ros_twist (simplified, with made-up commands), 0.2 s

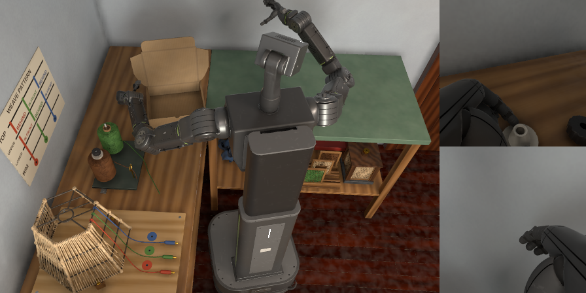R 662 -126 385, 38 81 -45, 92 -31 22, 81, tips 12 -24 96, 18 102 96, 3 103 97, -10 103 95, -24 99 77. L 628 529 17, 63 -23 -74, -35 -94 -1, 15, tips 13 -20 104, 13 -59 106, 6 -37 55, -8 -34 49, -18 -34 45. Base. Camera -776 296 1358, 60 -10 -79, -16 -99 0

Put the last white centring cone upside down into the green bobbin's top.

right_twist: {linear: {x: 0.000, y: 0.000, z: 0.000}, angular: {x: 0.00, y: 0.00, z: 0.00}}
right_gripper: {position: 0.081}
right_thumb: {thumb_x: 0.000, thumb_y: 0.000, thumb_z: 0.000}
right_index: {index_x: 0.000, index_y: 0.000, index_z: 0.000}
right_middle: {middle_x: 0.000, middle_y: 0.000, middle_z: 0.000}
right_ring: {ring_x: 0.000, ring_y: 0.000, ring_z: 0.000}
right_little: {little_x: 0.000, little_y: 0.000, little_z: 0.000}
left_twist: {linear: {x: -0.010, y: -0.004, z: 0.045}, angular: {x: -0.01, y: -0.04, z: -0.05}}
left_gripper: {position: 0.001}
left_thumb: {thumb_x: 0.000, thumb_y: 0.000, thumb_z: 0.000}
left_index: {index_x: 0.000, index_y: -0.005, index_z: 0.000}
left_middle: {middle_x: 0.000, middle_y: 0.000, middle_z: 0.000}
left_ring: {ring_x: 0.000, ring_y: 0.000, ring_z: 0.000}
left_little: {little_x: 0.000, little_y: 0.000, little_z: 0.000}
cmd_vel: {linear: {x: 0.000, y: 0.000}, angular: {z: 0.00}}
